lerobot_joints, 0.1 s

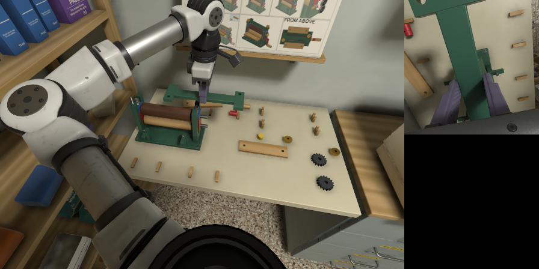R joints -63 102 78 101 75 99 50, 719 95 223, -1 0 -100, -100 1 1, 32. Torso joints 677. Base. Head 10 50. Camera 247 14 604, 63 12 -76, 18 -98 0
{"j1.pos": -63.4, "j2.pos": 102.3, "j3.pos": 78.0, "j4.pos": 101.3, "j5.pos": 75.3, "j6.pos": 99.3, "j7.pos": 49.9, "grip.pos": 29, "t1.pos": 677.1, "forward.pos": 0.0, "left.pos": 0.0, "turn_left.pos": 0.0, "pan.pos": 10.5, "tilt.pos": 49.8}

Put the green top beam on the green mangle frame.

{"j1.pos": -66.9, "j2.pos": 102.1, "j3.pos": 77.9, "j4.pos": 96.0, "j5.pos": 76.7, "j6.pos": 100.7, "j7.pos": 58.5, "grip.pos": 0, "t1.pos": 677.3, "forward.pos": -0.2, "left.pos": 0.1, "turn_left.pos": 0.0, "pan.pos": 10.4, "tilt.pos": 49.7}
